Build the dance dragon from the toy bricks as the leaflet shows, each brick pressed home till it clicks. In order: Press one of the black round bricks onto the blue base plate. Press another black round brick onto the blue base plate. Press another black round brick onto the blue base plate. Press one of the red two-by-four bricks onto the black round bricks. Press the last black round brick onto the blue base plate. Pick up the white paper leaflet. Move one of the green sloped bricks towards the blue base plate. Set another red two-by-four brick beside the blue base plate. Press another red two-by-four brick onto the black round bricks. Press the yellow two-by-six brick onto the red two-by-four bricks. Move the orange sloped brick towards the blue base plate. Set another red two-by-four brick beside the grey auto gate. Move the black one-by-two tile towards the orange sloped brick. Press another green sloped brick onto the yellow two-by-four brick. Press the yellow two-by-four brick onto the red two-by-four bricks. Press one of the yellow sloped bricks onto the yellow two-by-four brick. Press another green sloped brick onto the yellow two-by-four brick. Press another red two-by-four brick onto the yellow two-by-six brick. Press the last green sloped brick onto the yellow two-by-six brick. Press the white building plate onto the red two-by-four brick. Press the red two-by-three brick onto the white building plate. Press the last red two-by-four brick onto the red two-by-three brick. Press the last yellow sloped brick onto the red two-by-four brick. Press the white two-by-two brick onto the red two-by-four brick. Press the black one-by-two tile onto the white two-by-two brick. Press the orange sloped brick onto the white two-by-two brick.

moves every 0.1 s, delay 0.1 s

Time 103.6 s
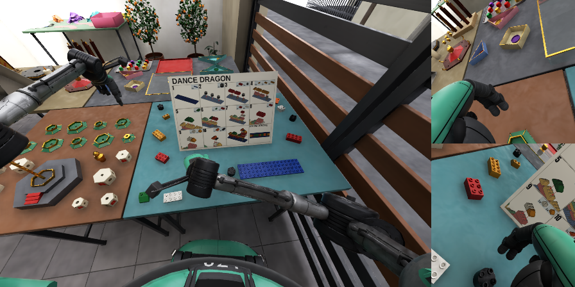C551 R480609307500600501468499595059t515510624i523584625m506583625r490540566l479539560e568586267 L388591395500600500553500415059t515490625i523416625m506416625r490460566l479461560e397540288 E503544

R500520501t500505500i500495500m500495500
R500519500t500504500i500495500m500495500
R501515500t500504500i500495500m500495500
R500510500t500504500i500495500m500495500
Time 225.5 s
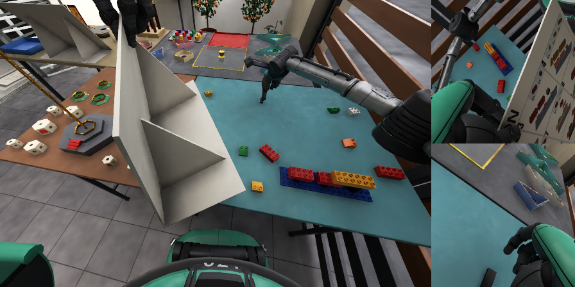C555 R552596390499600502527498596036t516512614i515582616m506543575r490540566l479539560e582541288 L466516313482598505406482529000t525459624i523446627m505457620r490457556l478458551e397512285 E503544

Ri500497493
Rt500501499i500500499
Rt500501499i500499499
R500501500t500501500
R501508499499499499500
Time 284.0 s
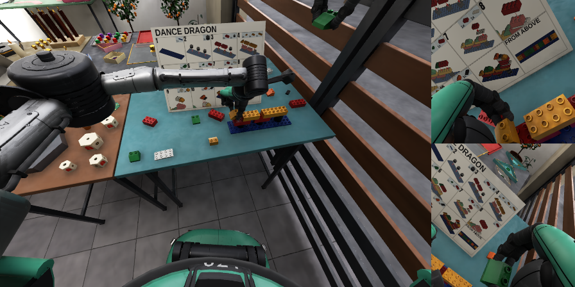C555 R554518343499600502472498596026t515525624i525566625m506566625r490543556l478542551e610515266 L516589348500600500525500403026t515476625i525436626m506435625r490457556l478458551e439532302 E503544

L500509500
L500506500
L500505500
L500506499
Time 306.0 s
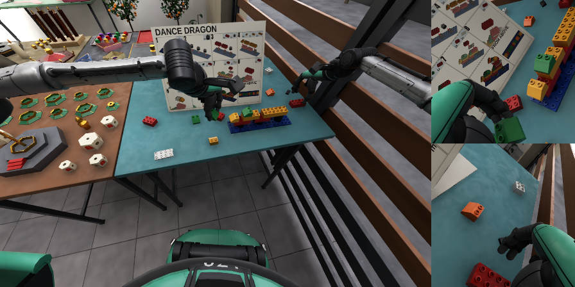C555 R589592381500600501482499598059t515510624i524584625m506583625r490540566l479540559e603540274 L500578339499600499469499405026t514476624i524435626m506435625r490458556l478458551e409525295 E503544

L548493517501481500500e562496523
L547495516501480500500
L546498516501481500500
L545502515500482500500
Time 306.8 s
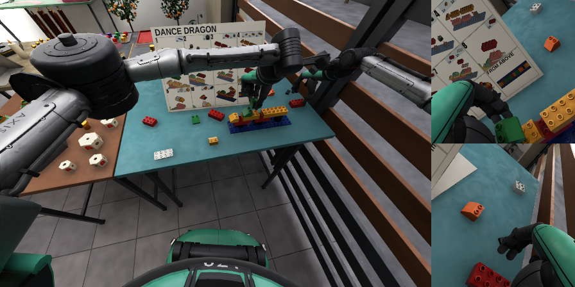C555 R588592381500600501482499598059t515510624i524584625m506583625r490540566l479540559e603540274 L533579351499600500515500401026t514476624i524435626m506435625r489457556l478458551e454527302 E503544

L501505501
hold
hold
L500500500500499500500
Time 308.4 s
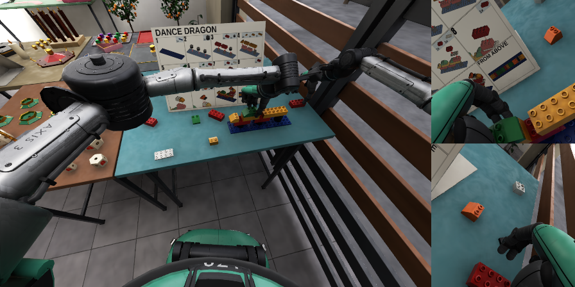C555 R589592381500600501482499598059t515510624i524584625m506583625r490540566l479540559e603540274 L533588351500600501521501402026t514475624i524435625m506435625r489457556l478458551e457532301 E503544

L498508499
hold
hold
hold
L498509499
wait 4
R500507501t500505500i500495500m500495500 L499505500t501485497i499508498m500507498
R499514501 L499501500t499500500i500501500m500501500
R499520501t500505500i500495500m500495500 L500500500t500501500i500499500m500499500
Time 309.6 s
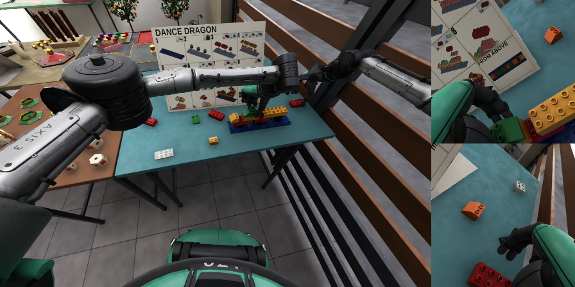C555 R588595381500600501482499598052t515513624i524580625m506580625r490540566l479540559e603541274 L533588351500600501521501402027t514477625i524435626m506434625r489457556l478458551e457532301 E503544

R500518501t500504500i500495500m500495500 L500497500t500501500i500498500m500498500
R500514500t500504500i500495500m500495500 L500486499t500501500i500498500m500498500
R500509499t500504500i500495500m501495500 L498474499t500502500i500497500m500497500
Rt500504500i500495500m501495500 L487466498t501507500i500491500m500492500r500500503l501502502
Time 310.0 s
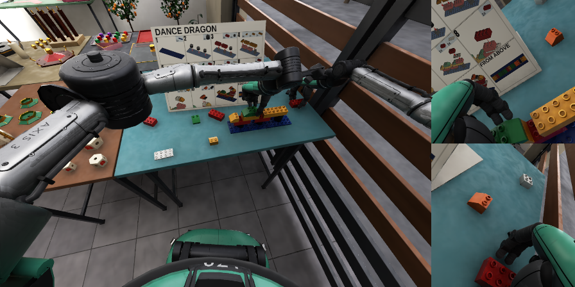C556 R588601381500600501482499598041t515518624i524574626m506574625r490540566l479540559e602544274 L533583351499600500521500402032t514479625i524432626m506432625r489457556l478458551e456530301 E503544

R499501500t500504500i500495500m500495500e500497500 L473466497t501511500i500486500m500487500r500501504l500501503e473482504
R499500500t500504500i500495500m500495500 L459472496t501510500i500486500m500487500r500502507l501502506e459484504
Rt500504500i500495500m500495500 L450479495l500500504e450489501
R500499499t500505500i500494500m500495500 L446484495r500500504e448494498
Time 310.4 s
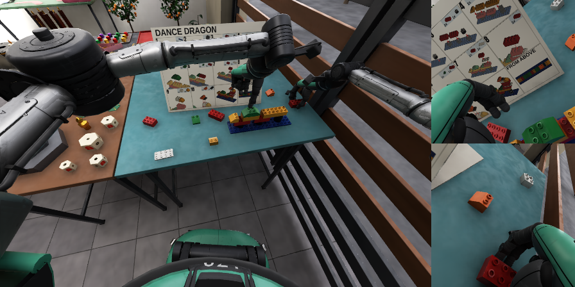C555 R588602381500600501482499598031t515522624i524568626m506568625r490540566l479540559e602543274 L518571350500600501521501402058t515490625i524417626m506417625r490460563l478460556e441524303 E503544

R500495500t500501500i500494500m500495500 L446486494r500500502l500500502e448495494
R500487500t500506499i500497499m500497499 L445488494i499500500r500500502e449496490
R499476499t502518496i499493498m499493497r500500498l500500498 L445488494e450496486
R494467494t503529491i498489496m499489495r500500497 L445488494r500500501l501500501e450496482
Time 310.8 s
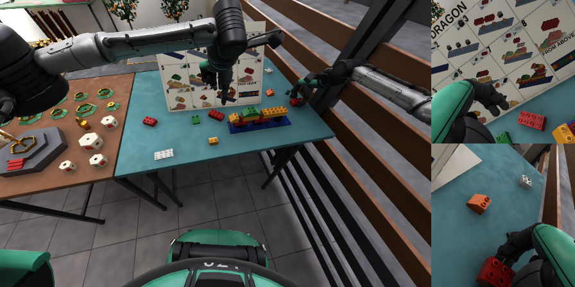C555 R588597381500600501482499598028t515523625i524565626m506565625r490540566l479540559e603541274 L496566348500600501521501402060t515491625i524416626m506416625r490459565l478460558e419522299 E503544

R487463488t503531489i498486495m499487494r500500497l500500497 L445489494e453497479
R477467480t503531489i498484495m500485494r500500497 L445489494e455499476
R469473473r500500497l501501498 L445489494r500500501l500501501e456500472
R464480468r500500497l501501498 L445489494e459499469
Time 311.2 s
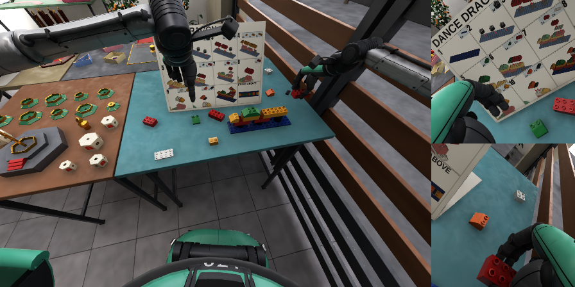C555 R579583374500600502482498598026t515525624i524566626m507565625r490540562l479540556e609536268 L473561346500600500521500402060t515491625i523416626m506416625r490459566l479461559e399522289 E503544

R463482468r500500497l500501498 L445488494e462497466
R464486468 L445488494
R467490471r500501497l500500498 L446489494
R474496478 L448489495
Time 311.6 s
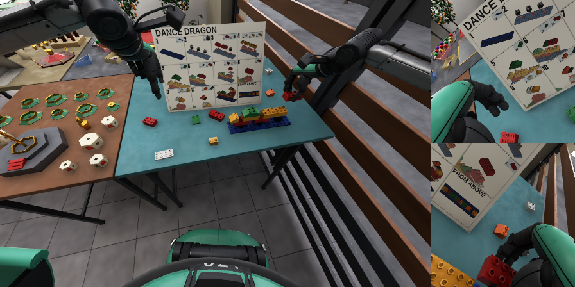C555 R565577361500600502482498598026t515525624i524566626m507565626r490540558l479541553e613534263 L450557344500600500521500402060t515491625i523416626m506416625r490459566l478461560e384522274 E503544

R482502485499501500500l500501498 L452490495
R491504492 L461492496
R497502497r499501499l500501499 L472494497
L485497499
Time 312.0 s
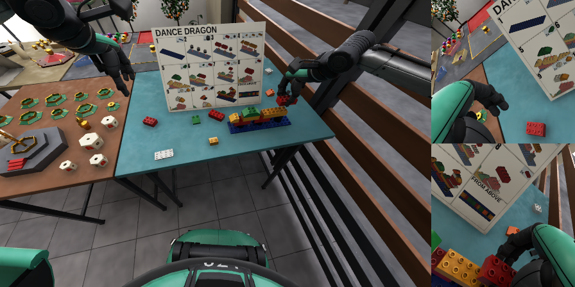C555 R560578357500600501483499599026t515525624i524566626m507565626r490541557l478542551e613534263 L434553342499600500522500402060t515491625i523416626m506416625r490459566l478461560e376523262 E503544

hold
Rr500502499
hold
R500501500
R500507499500498500500
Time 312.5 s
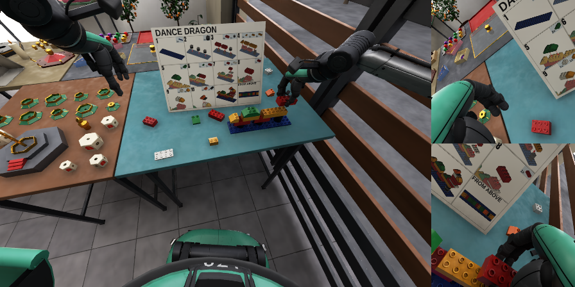C555 R560578357500600501483499598026t515525624i524566626m507565626r490543556l478542551e613534263 L432553342499600500522500402060t515491625i523416626m506416625r490459566l478461560e376523261 E503544

R500515499500497500500
R501517500
R500514500
R500510500
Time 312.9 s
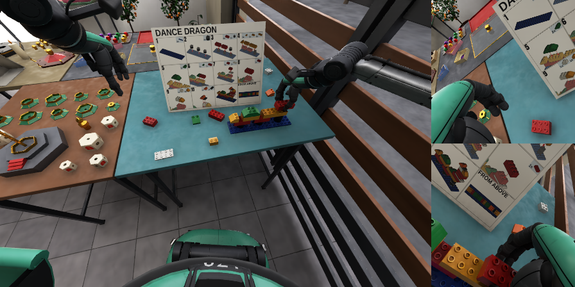C555 R560584357500600501480499598026t515525624i524566626m507565626r490543556l478542551e613536263 L432553342499600500522500402060t515491625i523416626m506416625r490459566l478461560e376523261 E503544

R500509499
R500508499
R500510499 L500500500
R500511500
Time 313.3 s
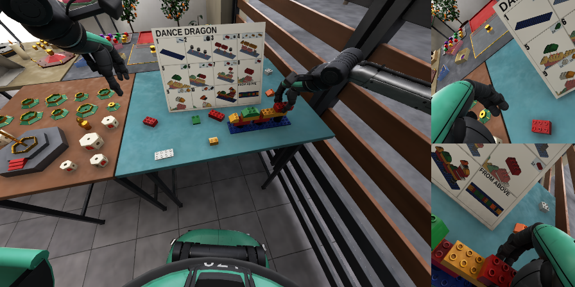C555 R560586358500600502480498598026t515525624i524565626m507565625r490543556l478542551e613537263 L432553342499600500522500402060t515491625i523416626m506416625r490459566l478461560e376523262 E503544

R501511499
R501511499
R501510499
R501511498
R501512498
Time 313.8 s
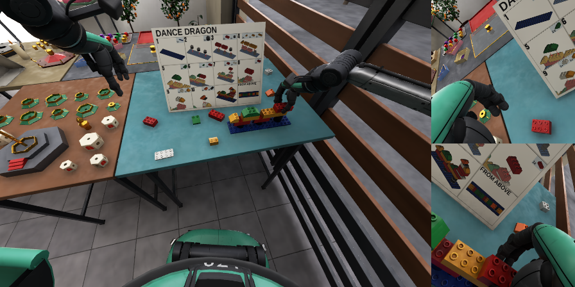C555 R560586358500600502480498598026t515525624i524565625m507565625r490543556l478542551e613537263 L432553342499600500522500402060t515491625i523416626m506416625r490459566l478461560e376523262 E503544

hold
R501512498
R501513498
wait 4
R501509499t501516496i499492498m499492497
R500506500t501500500i500499500m500499500
R500505500499500500500t500499500i500501500m500501500
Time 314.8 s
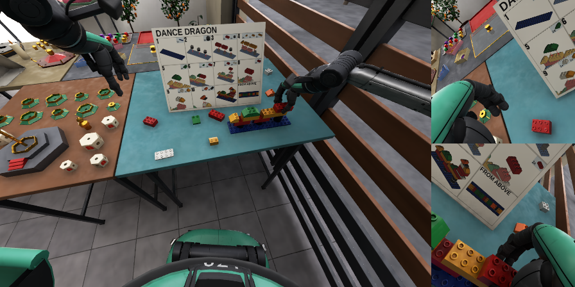C555 R560586357500600502480498598027t515524624i524565626m507565625r490543556l478542551e613537263 L432553342499600500522500402060t515491625i523416626m506416625r490459566l478461560e376523262 E503544

R500501500t500499500i500502500m500502500
R501487499t500499500i500502500m500502500
R500471500t500498500i500503500m500503500
R500458502500498500500t500493500i500508500m500508500r500498504l500498502
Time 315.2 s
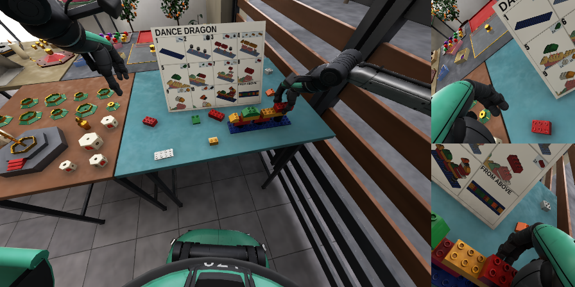C555 R560584357500600502480498598032t515522624i524568626m507568625r490543556l478542551e613536262 L432553342499600500522500402060t515491625i523416626m506416625r490459566l478461560e376523261 E503544

R499455505500495500500t500489500i500513500m500513500l500499503
R498466514500489500500t500490500i500513500m499513500r500498507l501498505
R496483523500483500500r500500504l500500504
R495498527500480500500r500500504l500500503
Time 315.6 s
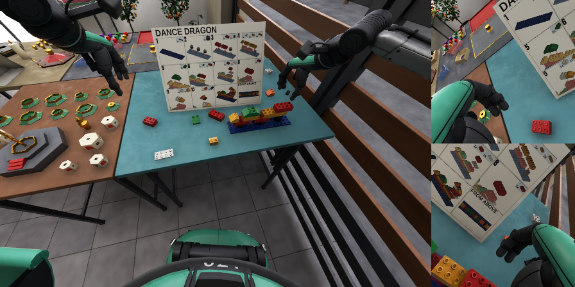C555 R559568361500600502470498595056t515511624i524582626m507582625r490541562l478540555e610533267 L432553342499600500522500402060t515491625i523416626m506416625r490459566l478461560e376523261 E503544

R496504526500480500500l500500502
R496509522500480500500r500500502
R494510519501479500500r500500502
R491512514501478500500l501500501e480503518
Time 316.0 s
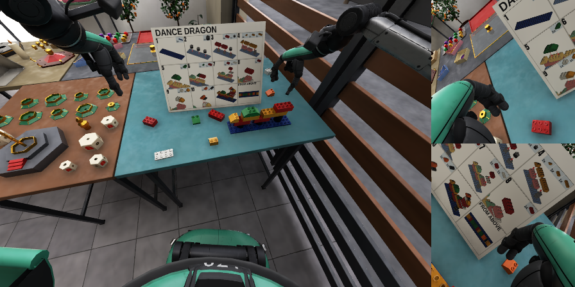C555 R557570371499600501443499582059t515509624i524584626m506584625r490541565l478540558e602535276 L432553342499600500522500402060t515491625i523416626m506416625r490459566l478461560e376523261 E503544

R488513510501477500500r500499501
R486513504501476500500
R483514498500474500500l500499501
R480515493500473499500
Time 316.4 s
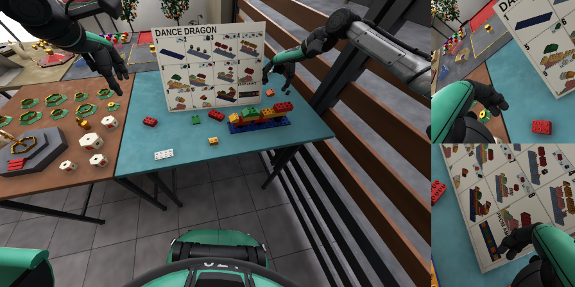C555 R552576375499600502419498559059t515509624i524584626m506584625r490540566l479540559e593537283 L432553342499600500522500402060t515491625i523416626m506416625r490459566l478461560e376523261 E503544

R477515488500471500500
R476516484500471500500
R476515482500472500500
R479511484500478500500
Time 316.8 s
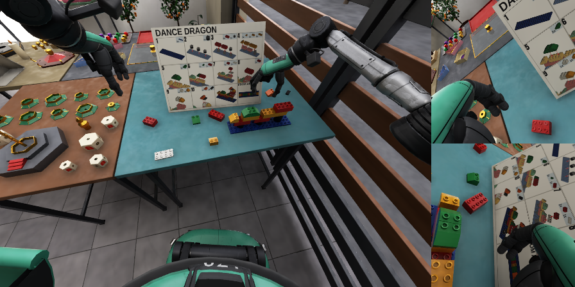C555 R543582370499600502402499522059t515509624i524584626m506584625r490540566l479539560e585540287 L432553342499600500522500402060t515491625i523416626m506416625r490459566l478461560e376523261 E503544

R485508487500484500500
R492504492500491500500
hold
hold
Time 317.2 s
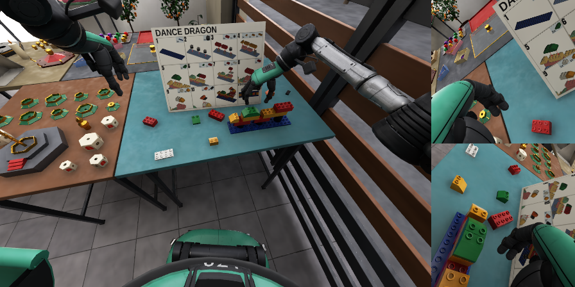C555 R537585365499600502400499502059t515509624i524584626m506584625r490540566l479539560e583542288 L432553342499600500522500402060t515491625i523416626m506416625r490459566l478461560e376523261 E503544

hold
R500500500 B499503505
B497511518
B494523536
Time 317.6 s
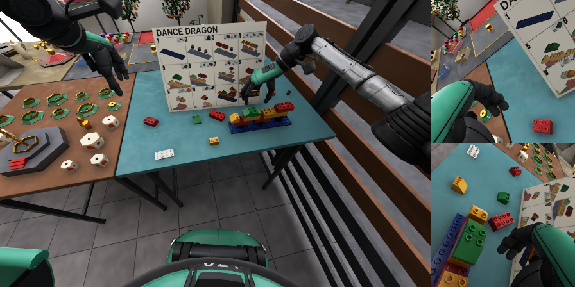C555 R537586365499600501400499502059t515509624i524584626m506584625r490540566l479539560e581541288 L432553342498600499522500402060t515491625i523416626m506416625r490459566l478461560e374523261 E503544

B491533551
B489538560
B489538561
B490533555
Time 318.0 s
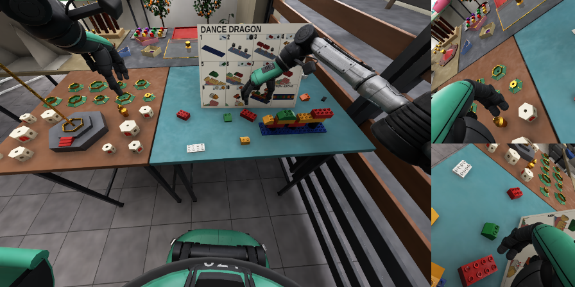C555 R537585365500600501400500502059t515509624i524584626m506584625r490540566l479539560e584542288 L432553342499600499522500402060t515491625i523416626m506416625r490459566l478461560e377523261 E503544

B493525541
B496514523
L504499501500500501500
hold
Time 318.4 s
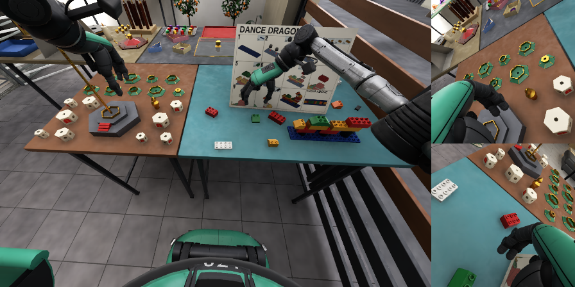C555 R538585365500600502400500502059t515509624i524584626m506584625r490540566l479539560e583541288 L432553342500600500522500402060t515491625i523416626m506416625r490459566l478461560e377523261 E503544

hold
hold
hold
hold
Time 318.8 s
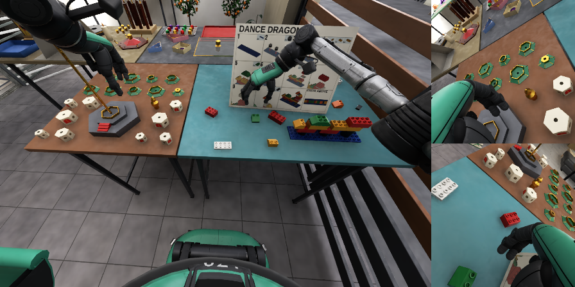C555 R537585365500600502400499502059t515509624i524584626m506584625r490540566l479539560e583542288 L432553342499600500522500402060t515491625i523416626m506416625r490459566l478461560e376523261 E503544

hold
R503506492
R504512484
R504516484500501500500
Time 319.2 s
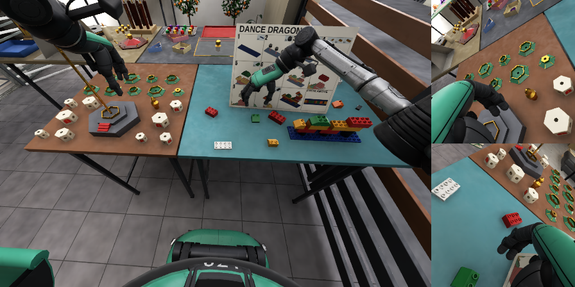C555 R538588362500600502400500502059t515509624i524584626m506584625r490540566l479539560e586544285 L432553342499600500522500402060t515491625i523416626m506416625r490459566l478461560e376523261 E503544

R503515489
R501510494
R501504498
hold
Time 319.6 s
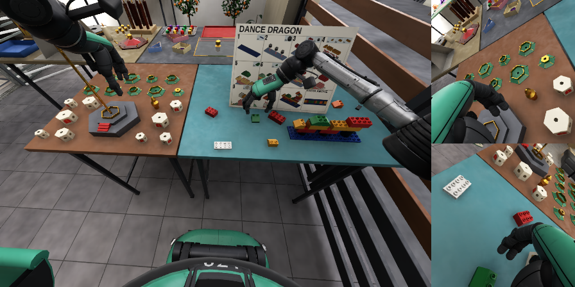C555 R539592359500600502400500503059t515509624i524584626m506584625r490540566l479539560e589546283 L432553342499600500522500402060t515491625i523416626m506416625r490459566l478461560e376523261 E503544

hold
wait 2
R499500500
hold
hold
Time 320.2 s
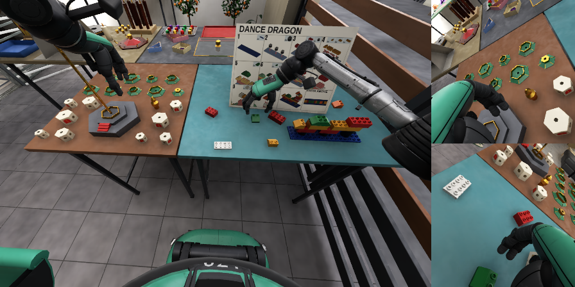C555 R539592359500600502400499503059t515509624i524584626m506584625r490540566l479539560e589546283 L432553342499600500522500402060t515491625i523416626m506416625r490459566l478461560e376523261 E503544

hold
R500507500t500505500i500496500m500495500
R500515500
R500520500t500505500i500496500m500495500
R500519500t500504500i500495500m500495500
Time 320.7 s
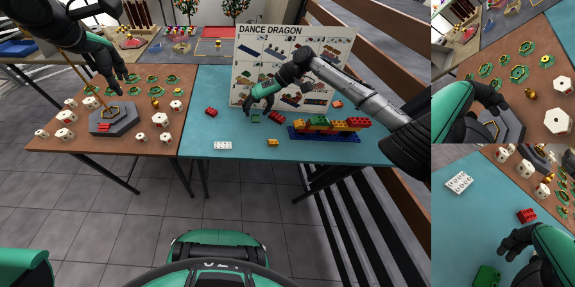C555 R539598360500600502400499503051t515514624i524580626m506579625r490540566l479539560e588548283 L432553342499600500522500402060t515491625i523416626m506416625r490459566l478461560e376523261 E503544

R500515499t500504500i500494500m500495500
R500509499t500504500i500494500m500495500
R500504500t500504500i500494500m500495500
Rt500504500i500494500m500495500
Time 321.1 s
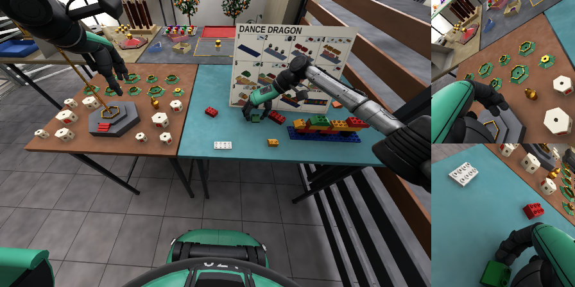C555 R539602360500600502400499503039t515519624i524573626m506572625r490540566l479539560e587550283 L432553342499600500522500402060t515491625i523416626m506416625r490459566l478461560e376523261 E503544

Rt500504500i500493500m500495500
Rt500504500i500493500m500495500
R500499500t500504500i500493500m500495500
R500496500t499500500i500493499m500495500
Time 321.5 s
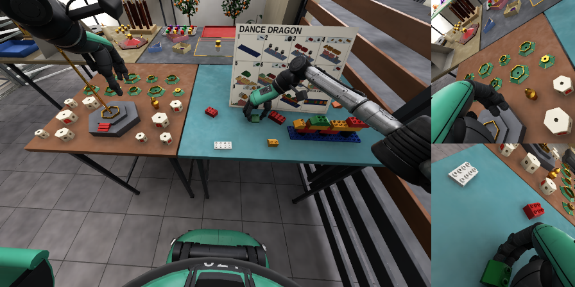C555 R539602360499600502400499503030t515522625i524566626m506567626r490540566l479539560e587550283 L432553342499600500522500402060t515491625i523416626m506416625r490459566l478461560e376523261 E503544

R500485500t500505499i499496499m500498499
R501471500t501517496i498492497m500494497r500500498l500500498
R504459499500502500500t503529492i498489496m500490495r500500497l501500497e511482500
R509454497500505500500t504531490i498486495m500488495r500500497
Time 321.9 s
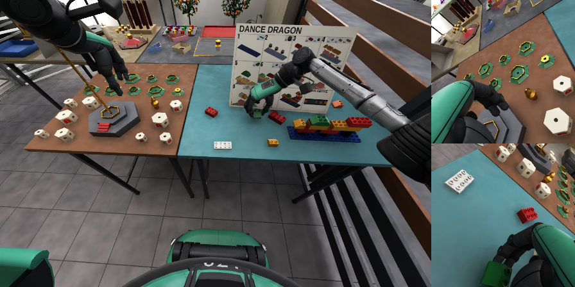C555 R539592359500600502400499504027t515523624i524564626m506565625r490540564l479539558e590546283 L432553342499600500522500402060t515491625i523416626m506416625r490459566l478461560e376523261 E503544

R519462494500512500500i498485495m499487495r500500497l501501497
R528474491500519500500r500500497
R533485490499522500500r500500497l500500498
R534490490499521500500i498484495r500500497l500500498
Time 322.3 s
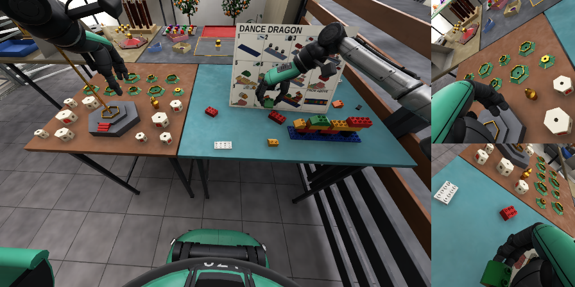C555 R551579356500600501405500530026t515524624i524564626m506565625r490540560l479540554e602542275 L432553342499600500522500402060t515491625i523416626m506416625r490459566l478461560e376523261 E503544

R533493490500521500500
R534495490500523500500r500501497l500501498
R536496489500524500500e525491468
R538496489500524500500e523489467
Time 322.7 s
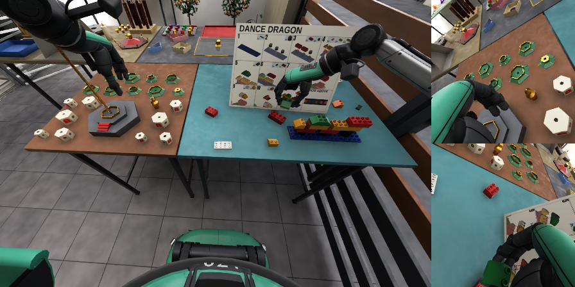C555 R564577352500600502417499556026t515524624i525564626m506565625r490541557l479540552e613540262 L432553342499600500522500402060t515491625i523416626m506416625r490459566l478461560e376523261 E503544

R539497488500525500500r499501499l500501499e521489467
R540499488500526500500e519489466
R542498488500527500500
R544497488500528500500r500502499
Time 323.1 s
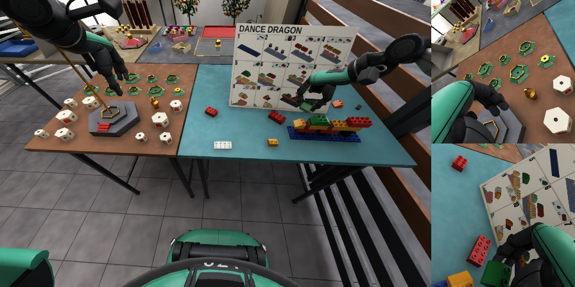C555 R583576346500600502448499585026t515524624i525564626m506565625r490541557l478541551e621535248 L432553342499600500522500402060t515491625i523416626m506416625r490459566l478461560e376523261 E503544

R545498486500529500500
R546498486500530500500
R545500487500530500500
R542502488500528500500
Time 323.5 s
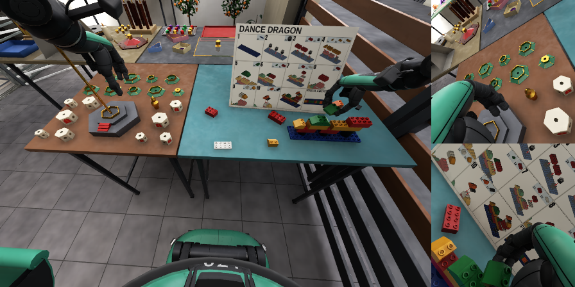C555 R599576341500600502483498599026t515524624i525564626m506565625r490543556l478541551e624531235 L432553342499600500522500402060t515491625i523416626m506416625r490459566l478461560e376523261 E503544

R533505490500522500500
R524507493499516500500
R513505496499508499500
R504502499500503499500
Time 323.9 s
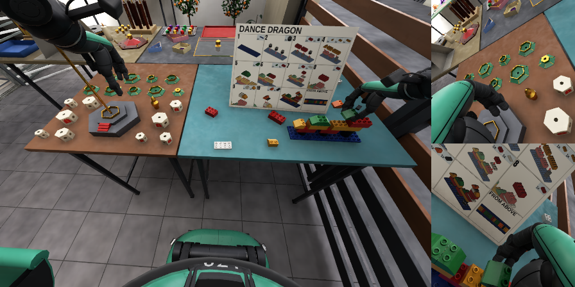C555 R610578338500600501507499600026t515524624i525564626m506565625r490543556l478541551e625529230 L432553342499600500522500402060t515491625i523416626m506416625r490459566l478461560e376523261 E503544

hold
hold
hold
R500503500500503500500
R499507500500505500500
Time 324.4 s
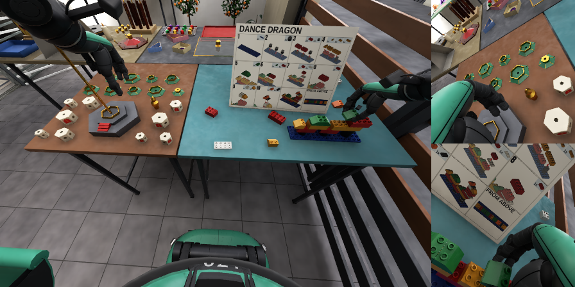C555 R610578338501600502508498600026t515524624i525564626m506565625r490543556l478541551e625529230 L432553342499600500522500402060t515491625i523416626m506416625r490459566l478461560e376523261 E503544

R499511500500504500500
R499513500
R501514499
R502513499
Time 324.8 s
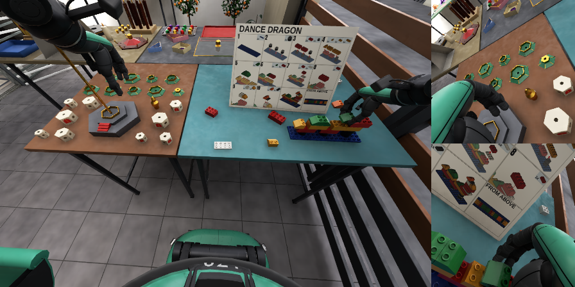C555 R609583338500600502513498599026t515524624i525564626m506565625r490543556l478541551e625530230 L432553342499600500522500402060t515491625i523416626m506416625r490459566l478461560e376523261 E503544

R502510500
R500509500
R500510500
Rt505529490i496484494
